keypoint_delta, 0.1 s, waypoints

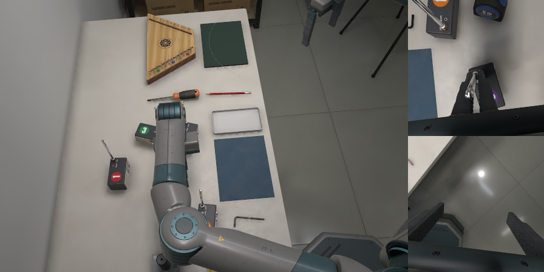R 363 914 946, 0 100 0, 77 0 64, 128. L -114 1054 478, 3 97 -23, -99 0 -14, 10. Camera 1126, -4 86 51, 100 4 0

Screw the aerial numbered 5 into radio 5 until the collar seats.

R499500500500500500500500500 L533504485464500543428500501
